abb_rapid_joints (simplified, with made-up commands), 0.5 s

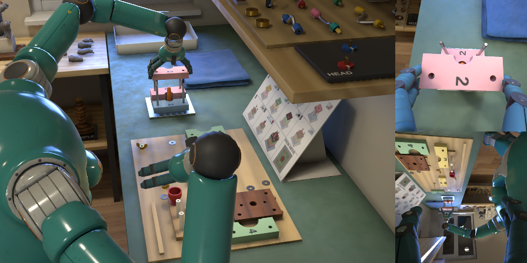R joints 41 67 39 128 132 -102 -105, 302 -243 332, 8 76 -64, -100 10 -1, 126, tips 0 -75 146, 12 74 147, -12 74 147. L joints 129 80 -123 80 -95 76 11, 572 542 165, 8 51 -86, 98 -21 -3, 125, tips 0 74 145, 12 -68 146, -12 -68 146. Torso joints 416. Base. Camera 27 -945 877, 34 78 -52, 91 -40 0
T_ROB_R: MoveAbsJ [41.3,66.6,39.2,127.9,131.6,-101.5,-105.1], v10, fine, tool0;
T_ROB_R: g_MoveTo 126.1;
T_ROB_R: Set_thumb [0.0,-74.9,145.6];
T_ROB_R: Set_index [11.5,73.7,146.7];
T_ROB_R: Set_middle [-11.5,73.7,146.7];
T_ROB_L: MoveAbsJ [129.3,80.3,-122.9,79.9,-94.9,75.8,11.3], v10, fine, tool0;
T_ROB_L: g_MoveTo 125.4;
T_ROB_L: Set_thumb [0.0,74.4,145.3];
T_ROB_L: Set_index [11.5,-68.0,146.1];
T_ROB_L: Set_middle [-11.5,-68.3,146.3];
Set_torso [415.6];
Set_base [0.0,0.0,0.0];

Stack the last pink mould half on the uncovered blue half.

T_ROB_R: MoveAbsJ [41.2,66.6,39.3,127.9,131.6,-101.6,-105.1], v10, fine, tool0;
T_ROB_R: Set_index [11.5,73.6,146.8];
T_ROB_R: Set_middle [-11.5,73.6,146.8];
T_ROB_L: MoveAbsJ [126.1,79.4,-122.9,80.3,-95.8,73.1,13.6], v60, fine, tool0;
T_ROB_L: g_MoveTo 110.0;
T_ROB_L: Set_thumb [0.0,44.4,152.3];
T_ROB_L: Set_index [11.5,-39.0,150.1];
T_ROB_L: Set_middle [-11.5,-43.3,150.3];
Set_base [0.0,0.2,0.0];
